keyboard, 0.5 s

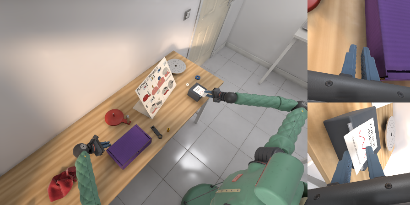R 479 1159 895, -62 53 58, -38 -85 37, 26. L -269 1193 460, 62 64 46, 60 -1 -80, 10. Base. Camera 1249, 3 82 56, 100 -4 0

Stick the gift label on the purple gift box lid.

R> a2 r11 w3 x26 L> x10
